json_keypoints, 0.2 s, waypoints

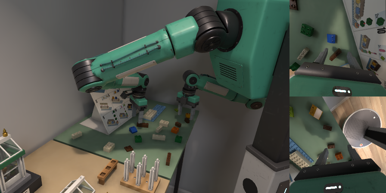R 366 59 79, -1 -2 -100, -91 -40 1, 66. L 436 311 60, 1 0 -100, 99 11 1, 66. Base. Camera -521 694 608, 85 -37 -38, -37 -93 7
{"right": {"points": [367.5, 60.9, 198.6, 405.6, 76.3, 78.0, 327.3, 41.7, 79.2]}, "left": {"points": [435.2, 311.3, 180.0, 478.9, 315.9, 60.4, 393.8, 306.8, 59.6]}, "base": [0.0, 0.0, 0.000]}

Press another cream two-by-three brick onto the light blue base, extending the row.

{"right": {"points": [398.8, 114.3, 189.7, 432.2, 139.5, 69.3, 364.2, 87.5, 70.0]}, "left": {"points": [393.6, 366.2, 179.8, 436.0, 359.0, 59.8, 351.3, 371.6, 59.7]}}
